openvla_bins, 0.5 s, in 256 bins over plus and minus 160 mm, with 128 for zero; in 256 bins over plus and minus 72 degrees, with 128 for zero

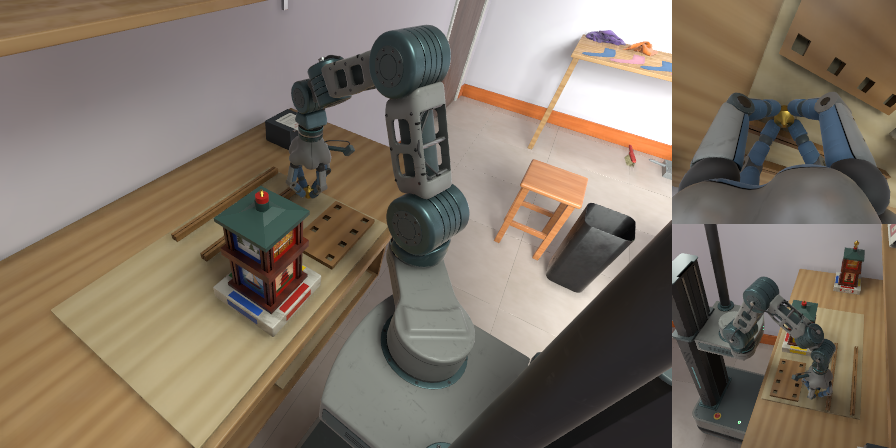R -74 -96 969, -8 73 68, -78 38 -49, 22, tips 0 -19 157, 20 0 157, 0 21 157, -21 0 157. Base. Camera 655, 8 -72 -68

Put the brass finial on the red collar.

118 129 55 132 97 99 11 128 128 128 128 128 128 128 128 128 128 128 128 128 128 128
